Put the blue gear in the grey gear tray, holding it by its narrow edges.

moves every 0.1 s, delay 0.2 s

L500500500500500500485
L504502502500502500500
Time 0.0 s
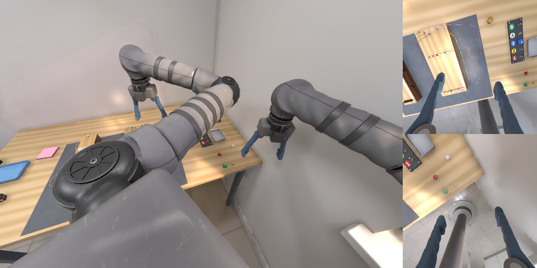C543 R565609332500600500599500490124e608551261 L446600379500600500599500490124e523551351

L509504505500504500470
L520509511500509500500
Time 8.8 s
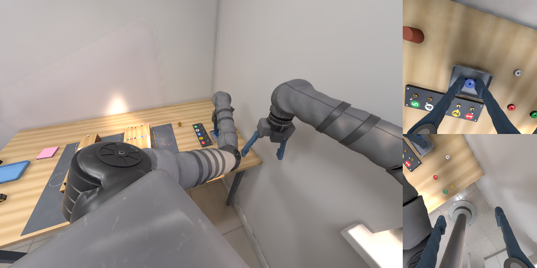C543 R565609332500600500599500490124e608551261 L531655407500600500543500410027e529603324

L500500500500500500510
L500500500500500500509
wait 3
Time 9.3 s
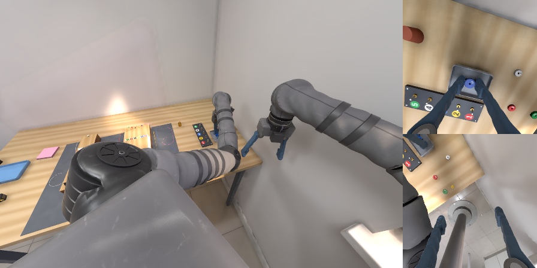C543 R565609332500600500599500490124e608551261 L531655407500600500543500410027e529603324

hold
L500497500
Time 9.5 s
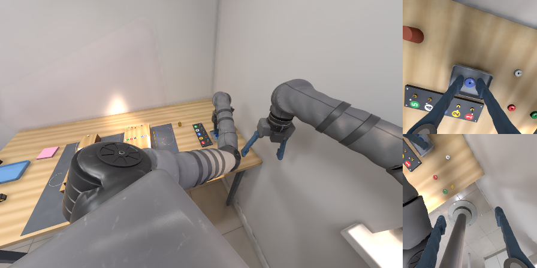C543 R565609332500600500599500490124e608551261 L531655407500600500543500410036e529603324

L500492500
L500481500
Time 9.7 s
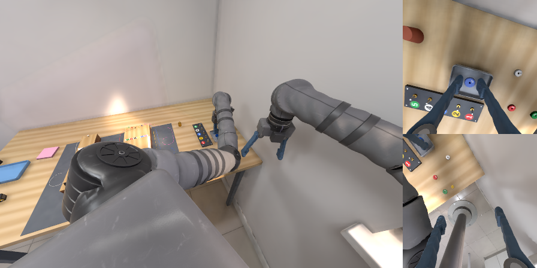C543 R565609332500600500599500490124e608551261 L531655407500600500543500410036e529603324

L500468500e504490505
L500466500e499494508
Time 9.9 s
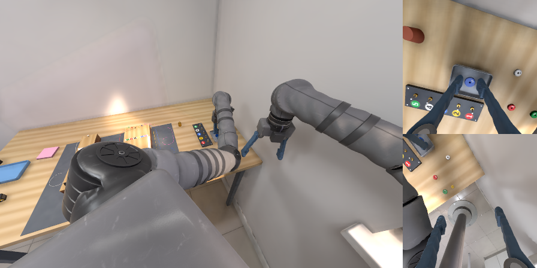C543 R565609332500600500599500490124e608551261 L531654407500600500543500410036e529603324

L500476501e491503508
Le486509508
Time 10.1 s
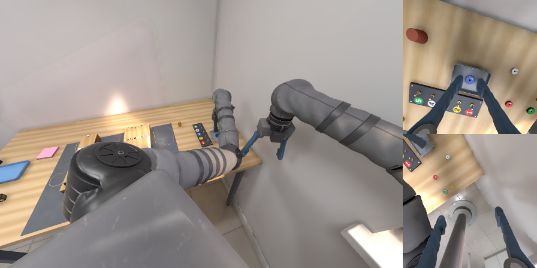C543 R565609332500600500599500490124e608551261 L531650407500600500543500410036e530601325

L500491500499500500524
L500479500
